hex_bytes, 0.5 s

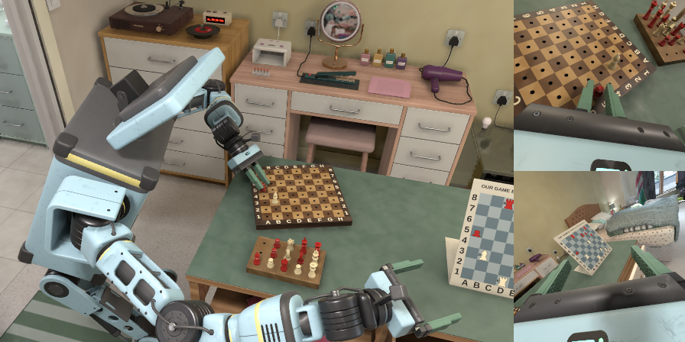R 357 681 527, 93 8 35, 34 15 -93, 110. L 38 872 1087, 58 65 -49, -64 0 -77, 21. Base. Camera 1848, 1 60 80, 100 -2 0

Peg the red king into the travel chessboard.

8008008008008008000008A780A79F8058067FAD1E800800800
